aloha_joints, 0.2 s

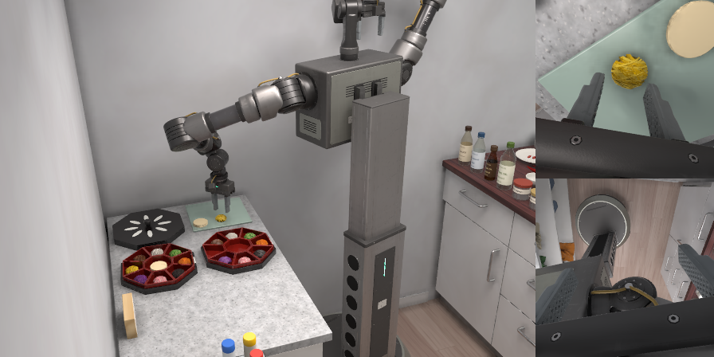R joints 8 144 55 128 -76 77 167, 231 -275 1537, 0 0 -100, 0 -100 0, 110. L joints 59 60 -97 112 -63 -26 75, 355 382 922, 0 0 -100, 89 46 0, 44. Torso joints 939. Base. Camera -1351 1306 1936, 75 -51 -42, -57 -82 -3
[1.032, 1.039, -1.698, 1.959, -1.100, -0.462, 1.306, 0.40, 0.142, 2.518, 0.966, 2.234, -1.318, 1.344, 2.907, 1.00, 0.939, 0.000, 0.000, 0.000]

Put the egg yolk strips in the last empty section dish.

[1.036, 1.026, -1.693, 1.944, -1.104, -0.459, 1.306, 0.40, 0.143, 2.519, 0.968, 2.234, -1.316, 1.346, 2.911, 1.00, 0.939, 0.000, 0.000, -0.001]
